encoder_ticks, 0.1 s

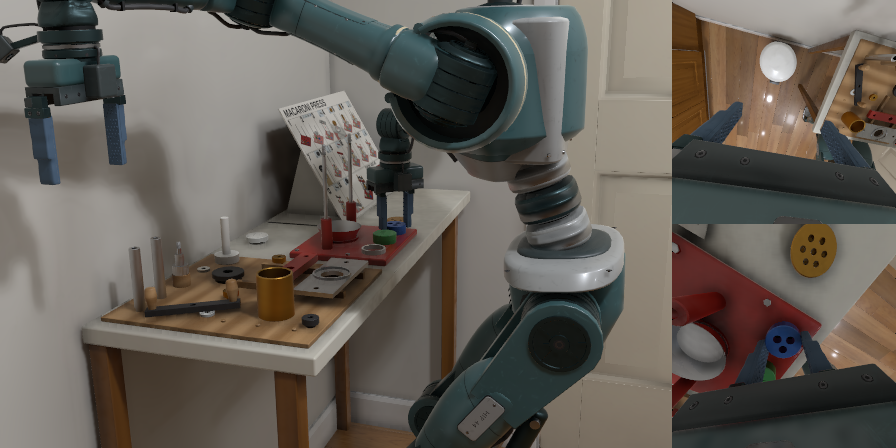R joints 94 72 -125 137 -114 68 -64, 281 -269 36, 1 -1 -100, -72 -69 0, 47. L joints 114 -5 94 82 66 91 103, 421 509 301, 0 0 -100, 0 -100 0, 110. Torso joints 352. Base. Camera -170 1225 455, 35 -90 -26, -93 -36 -3
3114,2864,626,3603,751,2825,1316,47,3348,1990,3121,2984,2797,3086,3224,110,352,0,0,2048

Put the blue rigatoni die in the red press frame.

3113,2863,625,3603,749,2824,1317,60,3348,1990,3121,2984,2797,3087,3224,110,352,0,0,2048
